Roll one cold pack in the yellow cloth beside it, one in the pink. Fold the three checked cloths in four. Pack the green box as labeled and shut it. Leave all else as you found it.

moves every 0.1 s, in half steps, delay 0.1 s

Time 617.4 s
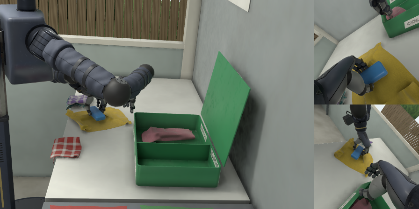C523 R478671644500600500451500587048t515516625i521578625m504578625r487578622l473581609e473616549 L437695677504600502414504449045t516482624i521422625m504422625r488422622l472425610e367665727

L492514494
L499514499499498504500
L500512500499500504500
L501510501
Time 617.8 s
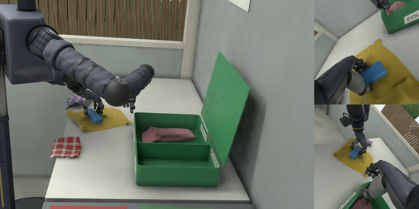C523 R479671644500600500451500587048t515516625i521578625m504578625r487578622l473581609e473616549 L435698676501600501416501446045t516482624i521422625m504422625r488422622l472425610e365666725

L500508500499500501500
L500504500
hold
hold
Lt498479495m501507498r500503499
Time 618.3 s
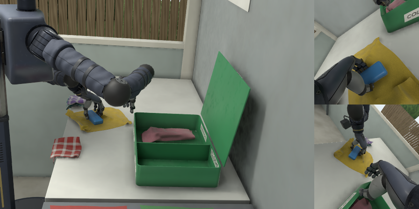C523 R478671644500600500451500587048t515516625i521578625m504578625r487578622l473581609e473616549 L435699676500600500416500446045t516482624i521422625m504422625r488422622l472425610e365667725

Lt499484497i500509499m501505499r500502500
Lt500494500i500503500m500502500r500501500
Lt501501500i500499500m499499500r500499500l500499500
Lt501502500i500498500m499498500r500498500l500497500
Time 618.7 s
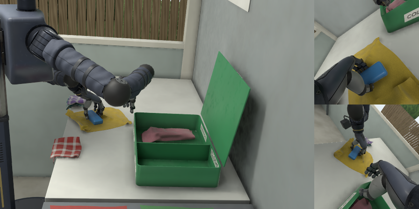C523 R478671644500600500451500587048t515516625i521578625m504578625r487578622l473581609e473616549 L435699676500600500416500446046t515483624i521422626m504422626r487422622l472425610e365667725

Lt500503500i500496500m500496500r500497500l500496500
Lt500503500i500496500m500496500r500495500l500495500
Lt500508500i500494500m500494500r500494500l500492500
Lt500506500m500496500
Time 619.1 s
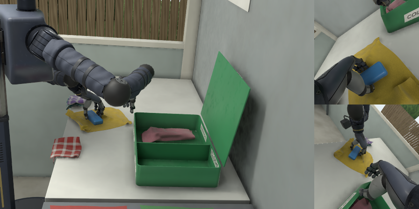C523 R478671644500600500451500587048t515516625i521578625m504578625r487578622l473581609e473616549 L435699676500600500416500446054t515487624i521418626m504418626r487418622l472421610e365667725

Ll501495500
Ll500497500
Ll500497500
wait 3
Ll500499499
